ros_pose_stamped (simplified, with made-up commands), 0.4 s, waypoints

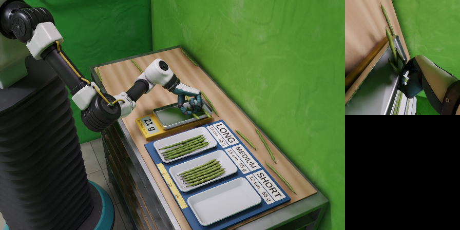R 307 -594 58, -36 -47 -81, 80 -60 0, 0, tips 17 35 106, 19 56 108, 7 44 68, -10 41 61, -21 40 55. Base. Camera -656 -1059 966, 66 38 -65, 50 -86 0
pose: {position: {x: 0.3075, y: -0.5942, z: 0.0576}, orientation: {x: 0.852, y: 0.423, z: -0.277, w: 0.137}}
gripper: {position: 0.0000}
thumb: {thumb_x: 0.0174, thumb_y: 0.0351, thumb_z: 0.1064}
index: {index_x: 0.0186, index_y: 0.0558, index_z: 0.1079}
middle: {middle_x: 0.0068, middle_y: 0.0437, middle_z: 0.0676}
ring: {ring_x: -0.0096, ring_y: 0.0410, ring_z: 0.0605}
little: {little_x: -0.0211, little_y: 0.0404, little_z: 0.0548}
base: {forward: 0.0000, left: 0.0000, turn_left: 0.000}

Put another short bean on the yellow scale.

pose: {position: {x: 0.3081, y: -0.5936, z: 0.0538}, orientation: {x: 0.852, y: 0.423, z: -0.277, w: 0.137}}
thumb: {thumb_x: 0.0176, thumb_y: 0.0373, thumb_z: 0.1053}
index: {index_x: 0.0195, index_y: 0.0532, index_z: 0.1059}
middle: {middle_x: 0.0068, middle_y: 0.0439, middle_z: 0.0672}
ring: {ring_x: -0.0097, ring_y: 0.0409, ring_z: 0.0605}
little: {little_x: -0.0207, little_y: 0.0404, little_z: 0.0550}
base: {forward: -0.0001, left: -0.0001, turn_left: 0.000}
